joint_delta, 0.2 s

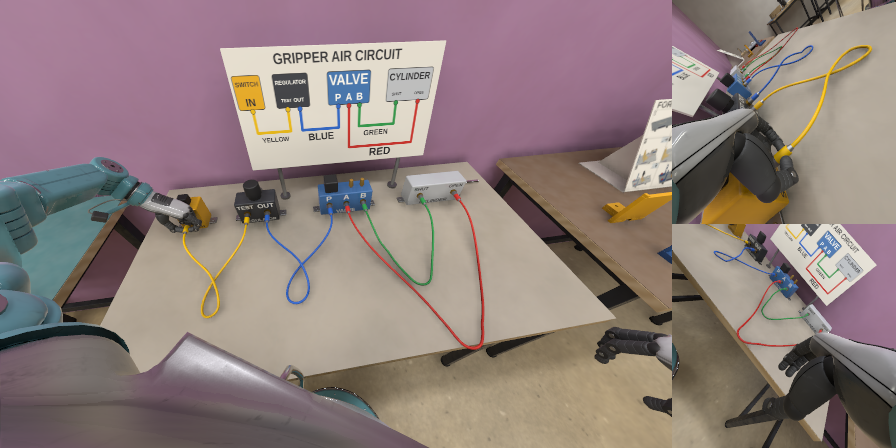R joints 72 105 -84 129 101 -39 -28, 330 -371 997, 1 0 -100, 73 68 0, 47, tips 15 16 124, 21 78 125, 4 78 125. L joints 55 76 -76 47 140 -75 -108, 362 585 890, -3 -2 -100, -47 89 -1, 1, tips 18 -36 105, 19 -58 107, 7 -45 63. Torso joints 352. Base. Head 21 49. Camera 125 28 1406, 62 24 -75, 36 -93 0

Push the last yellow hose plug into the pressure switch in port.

R500499500500499500501501t500500500i500500500m500500500 L507489502479495489497499t501484492i504517489m500500500 E499500
